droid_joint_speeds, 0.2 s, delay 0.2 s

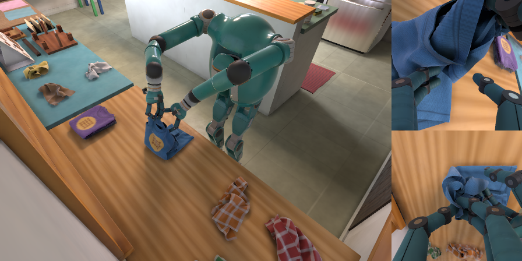R joints 82 32 -57 75 -110 84 50, 588 -41 967, 26 15 -95, -96 -7 -27, 0, tips 0 -5 142, 12 8 145, -12 7 144. L joints 105 25 -120 99 -160 45 71, 537 -55 873, 68 -35 -64, 3 -87 50, 54, tips 0 36 145, 12 -35 146, -12 -35 147. Torso joints 487. Base. Camera 1003 665 1761, -47 -48 -74, -71 70 0

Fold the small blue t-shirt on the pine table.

[0.00, 0.00, 0.00, 0.00, 0.00, 0.00, 0.00, 1.00, 0.000, 0.000, 0.000, 0.000, 0.000, 0.000, 0.000, 0.000, 0.000, -0.02, -0.02, 0.00, -0.23, 0.07, -0.18, -0.11, 0.60, 0.000, -0.016, -0.003, 0.000, 0.010, -0.003, 0.000, 0.012, -0.003, 0.000, 0.000, 0.000, 0.00]
